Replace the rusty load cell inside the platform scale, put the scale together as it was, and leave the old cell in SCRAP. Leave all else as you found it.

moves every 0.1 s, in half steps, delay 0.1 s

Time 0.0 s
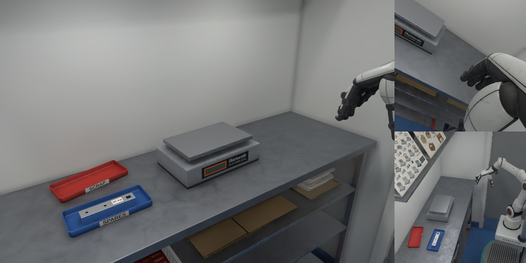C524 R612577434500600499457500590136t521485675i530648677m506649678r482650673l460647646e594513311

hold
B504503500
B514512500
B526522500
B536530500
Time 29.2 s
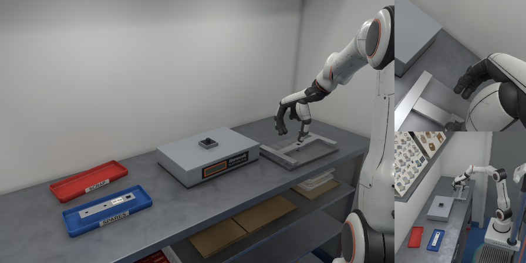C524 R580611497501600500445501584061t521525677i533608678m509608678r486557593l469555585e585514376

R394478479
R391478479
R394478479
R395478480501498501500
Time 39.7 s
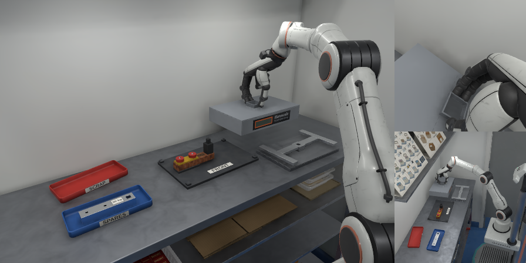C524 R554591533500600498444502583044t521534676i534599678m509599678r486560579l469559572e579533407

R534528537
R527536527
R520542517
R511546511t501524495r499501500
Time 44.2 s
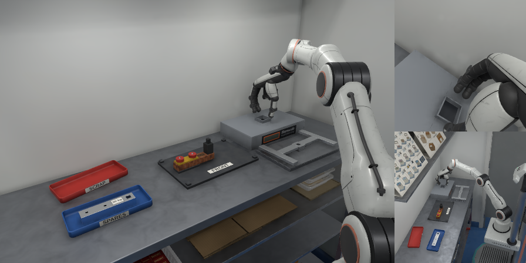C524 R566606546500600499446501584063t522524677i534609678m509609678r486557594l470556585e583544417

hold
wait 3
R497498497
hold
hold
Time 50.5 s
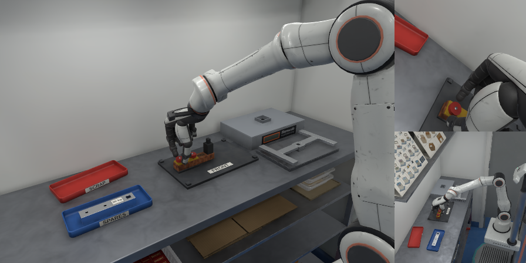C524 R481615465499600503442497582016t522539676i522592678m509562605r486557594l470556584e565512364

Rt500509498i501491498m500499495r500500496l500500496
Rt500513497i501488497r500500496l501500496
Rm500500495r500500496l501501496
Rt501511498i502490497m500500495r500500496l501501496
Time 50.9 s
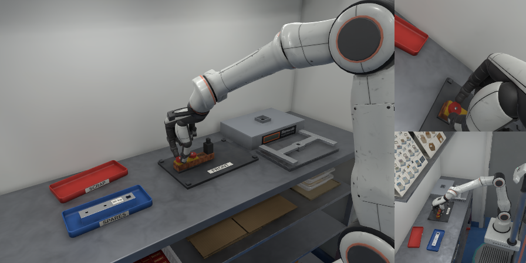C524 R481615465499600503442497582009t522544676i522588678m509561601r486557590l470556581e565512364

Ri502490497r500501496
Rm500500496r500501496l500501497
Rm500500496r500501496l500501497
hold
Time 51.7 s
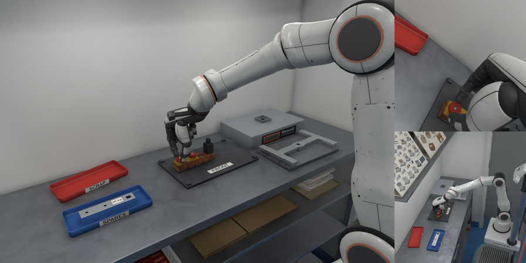C524 R481615465499600503442497582009t522545676i522588678m510562591r486559581l469559573e565512364

Rt500499500i500501500
Rt500498500i500501500
Rt500498500i500502500
Rt500493500i500506500m500500502r500499502l501499501
R501498499t500488500i499512500m500501505r500498504l501497504
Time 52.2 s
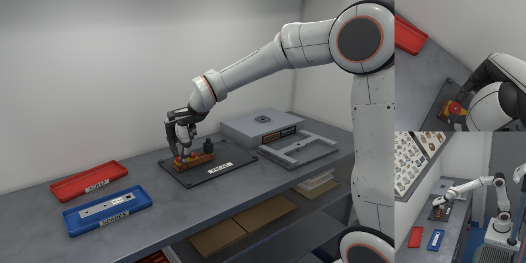C524 R481615465499600503442497582013t522542676i522591678m510562593r486558583l469558575e565512364

Rt500485500i499516500m499501506r500497505l501498504
Rt500488500m499501505r500500503l501498504
Rm500499507r500500503l500500502
Ri500502500r500500503l500500503
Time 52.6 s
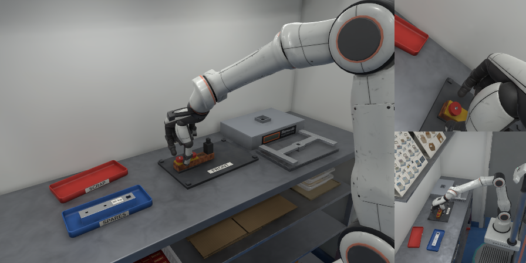C524 R481615465499600503442497582036t521527676i521607678m509563600r486556588l470555580e565512364

Rr500500503
Rr500500503l500500503
Rr499501502
Rr499501502
R503498497
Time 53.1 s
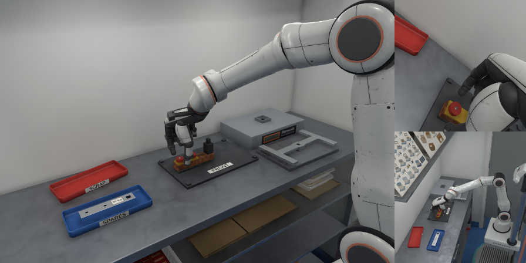C524 R481615465499600503442497582040t522524676i521609678m509561605r486556593l469555584e565512364

R507500493503500503500l501500501
R511502486504500504500
R514504483506500506500
R511504483504500504500
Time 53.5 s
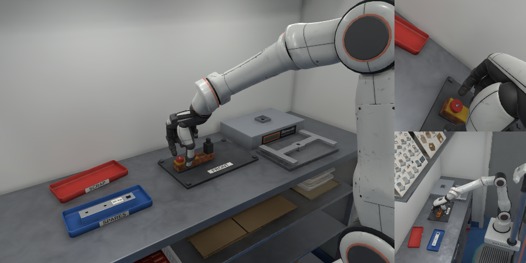C524 R482615463497600505442494582040t522524676i521609678m509561605r486557594l470555585e566511362

R508502489503500503500
hold
hold
hold
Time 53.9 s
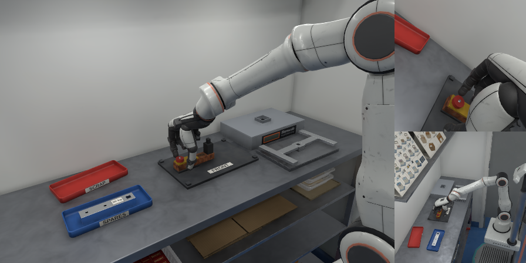C524 R483616461495600507443491581040t522524676i521609678m509561605r486557594l470555585e568511359

R503498497
R501498493
R500498489
R501498487
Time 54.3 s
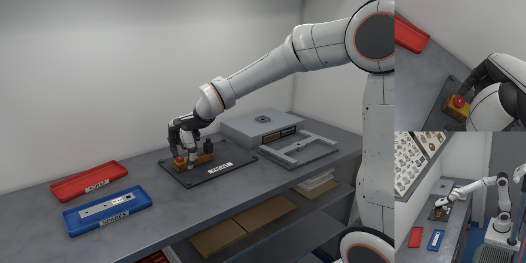C524 R483616461495600507443492581040t522524676i521609678m509561605r486557594l470555585e568511359

R501498487
R501498487
R504498487
R503500486i500496500
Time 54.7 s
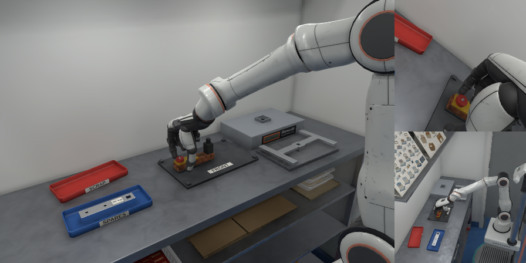C524 R483616458495600507443491581041t522524676i521612678m509561605r486557594l470555585e569510358

R503500486
R501500484i501492500
R501500484
R501500484i501489499
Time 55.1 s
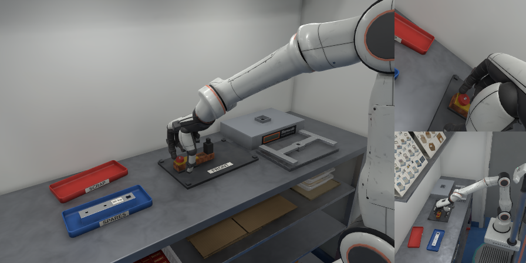C524 R482615456495600507442491581042t521524676i521614678m509561605r486557594l470555585e570510356

R503500486i500490499
R506500489i500491499
R508500489
R510500490
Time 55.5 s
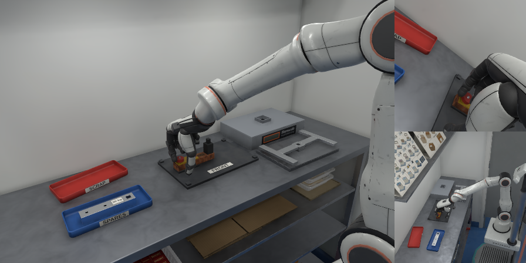C524 R482615453495600507442491581038t521524676i522606678m509561605r486557594l470555585e571510355

R510500490i499498500
R510498493i500503500
R511498494i500504500
R513498499i500505500
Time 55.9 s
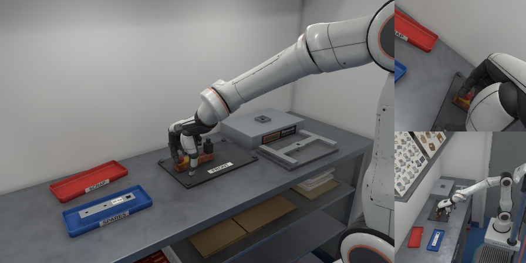C524 R484615451495600507442491581038t521524676i522605678m509561605r486557594l470555585e573510353

R514500500
R514500500i499504500
R516500504
R516500507i498503501
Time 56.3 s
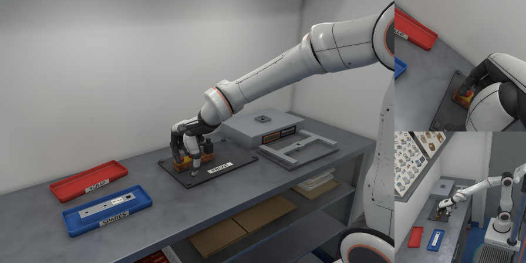C524 R486615451495600507442491581039t522524676i523608678m509561605r486557594l470555585e574509352

R514500508i497504501
R513500510i497506501
R513502510
R511502511i498508500
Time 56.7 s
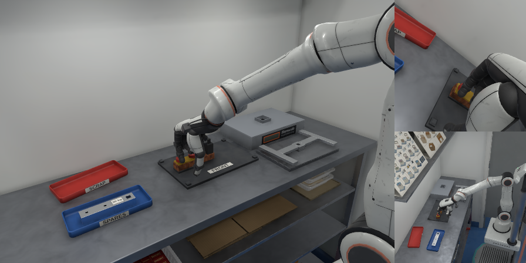C524 R488615452495600507442491581038t522524676i521605678m509561605r486557594l470555585e575509351

R510502513i498509500
R509502514i498510500
R509502517i498512501
R509502517i498514501
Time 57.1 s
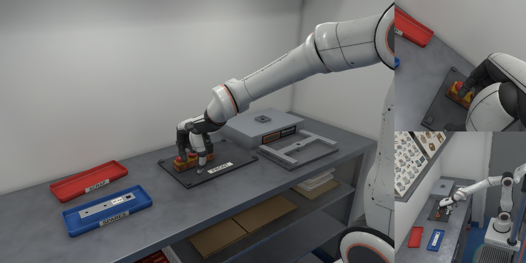C524 R490615454494600507442491581037t521524676i522603677m509561605r486557594l470555585e575509351

R506502517i498516501
R501502516i499515501
R499500513i500512500
R497500511i501508500
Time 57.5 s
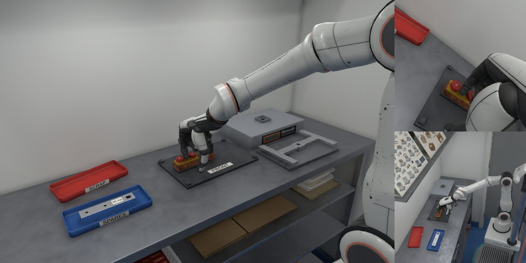C524 R492615457495600507443491582042t521524676i519614678m509561605r486557594l470555585e574510353

R497500511i501504500
R499500510i502499500
R497498508i501496500
R494498508i501493500
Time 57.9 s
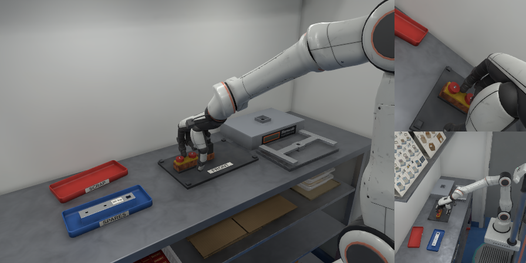C524 R491616459495600506443492581044t521524676i521618678m509561605r486557594l470555585e573510355

R493498507i500493500
R493498504i500494500
R490498501
R489498500i501497500
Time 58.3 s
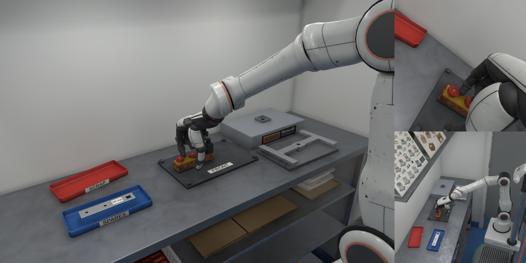C524 R489616461495600506443492582040t522524676i521610678m509561605r486557594l470555585e571510357

R490498499
R490498496
R489498492500500500500
R489500492
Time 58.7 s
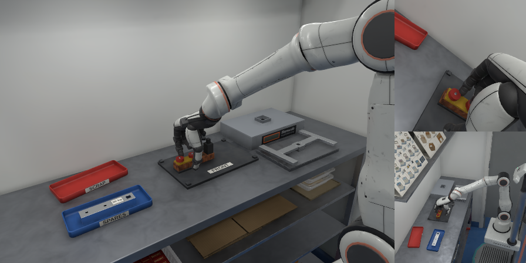C524 R487615461495600507443492582040t522524676i521610678m509561605r486557594l470555585e570510357

R490500490
R490500490i502495499
Ri502494499
R499500493i502492499
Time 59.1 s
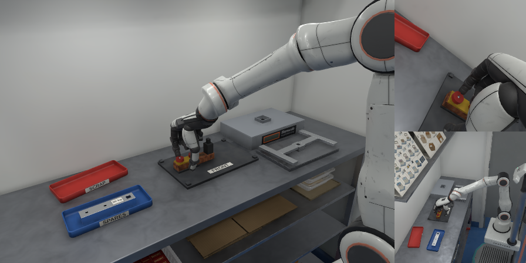C524 R485615460495600507443492582042t522524676i521613678m509561605r486557594l470555585e570510358

hold
Ri502491499
Ri502490499
R496500484i501489499
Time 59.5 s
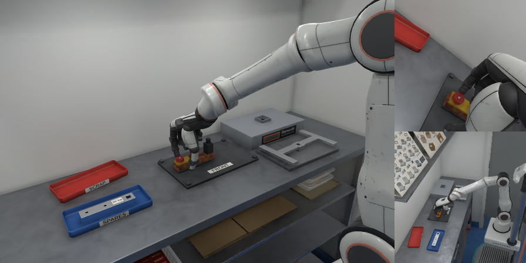C524 R485615460495600507443492582042t522524676i522613678m509561605r486557594l470555585e570510358

R489500472i501489500
R491500463i501487500
R501500465
R514502472i500488499
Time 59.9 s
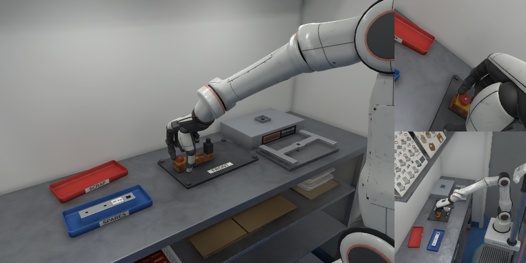C524 R482615456495600507443491582041t522524676i522611678m509561605r486557594l470555585e570510356

R523502483
R530498496i499503500
R531498508i499508500
R528498520i499509500
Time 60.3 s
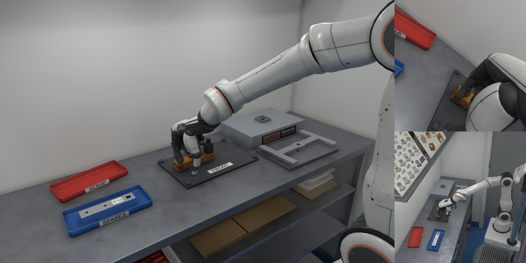C524 R487615452495600507443492582036t521524676i522601677m509561605r486557594l470555585e574509352

R524498527i499509501
R517500534i498512501
R504500535i498515501
R490498530i498515501
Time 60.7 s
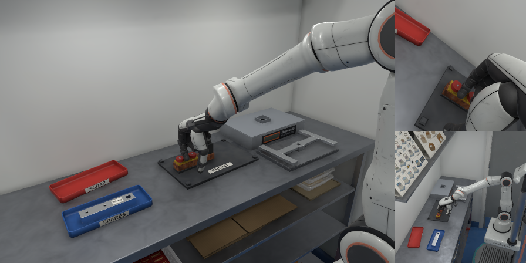C524 R491616457495600506443492582037t521524676i521603677m509561605r486557594l470555585e574510353

R480498517i499511501
R475498503
R472500489i501496500
R473498479i501493500
